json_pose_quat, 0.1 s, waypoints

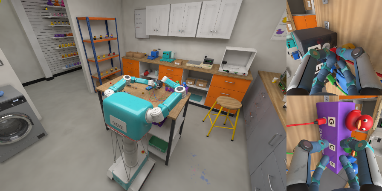R 692 -112 136, 78 1 -63, 45 -70 55, 33, tips 0 -23 123, 23 0 123, 0 23 123, -24 0 123. L 716 86 47, 80 1 -59, -42 -70 -58, 4, tips 0 14 122, 6 0 117, 0 -3 116, -16 0 123. Base. Camera -604 -599 806, 70 48 -52, 56 -83 -1
{"right": {"position": [0.692, -0.112, 0.136], "rotation": [0.163, 0.831, 0.350, 0.401], "gripper": 0.033, "thumb": [0.000, -0.023, 0.123], "index": [0.023, 0.000, 0.123], "middle": [0.000, 0.023, 0.123], "ring": [-0.024, 0.000, 0.123]}, "left": {"position": [0.716, 0.086, 0.047], "rotation": [0.179, -0.825, 0.341, -0.413], "gripper": 0.004, "thumb": [0.000, 0.014, 0.122], "index": [0.006, 0.000, 0.117], "middle": [0.000, -0.003, 0.116], "ring": [-0.016, 0.000, 0.123]}, "base": [0.000, 0.000, 0.000]}

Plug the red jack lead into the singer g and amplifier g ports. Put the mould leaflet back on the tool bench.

{"right": {"position": [0.692, -0.111, 0.136], "rotation": [0.160, 0.833, 0.352, 0.395], "middle": [0.000, 0.024, 0.123], "ring": [-0.023, 0.000, 0.123]}, "left": {"position": [0.716, 0.087, 0.048], "gripper": 0.000, "thumb": [-0.003, -0.005, 0.110], "index": [-0.019, 0.000, 0.096], "middle": [0.000, 0.019, 0.096], "ring": [0.023, -0.008, 0.087]}, "base": [0.000, 0.000, 0.001]}
